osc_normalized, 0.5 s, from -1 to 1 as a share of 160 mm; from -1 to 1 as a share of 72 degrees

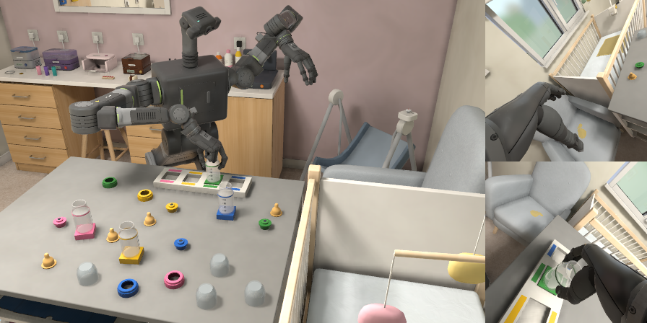R 418 -70 94, 2 1 -100, 63 78 2, 43, tips 14 17 124, 23 76 125, 6 75 124, -10 43 56, -22 41 51. L 399 289 346, 17 3 -98, -96 -20 -17, 96, tips 15 12 123, 21 -106 124, 4 -106 125, -13 -107 122, -28 -104 102. Base. Camera 1711 -571 848, -79 38 -47, 44 90 -2

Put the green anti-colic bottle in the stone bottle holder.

[0.023, 0.017, 0.080, 0.000, 0.000, 0.000, 0.03, -0.015, -0.211, 0.052, 0.011, 0.121, 0.022, 0.000, 0.108, 0.027, 0.000, 0.000, 0.000, 0.000, 0.000, 0.000, 0.012, -0.001, -0.004, 0.000, 0.000, 0.000, -1.00, 0.000, 0.000, 0.000, 0.000, 0.000, 0.000, 0.000, 0.000, 0.000, 0.000, 0.000, 0.000, 0.000, 0.000, 0.000, 0.000, 0.000, 0.000]
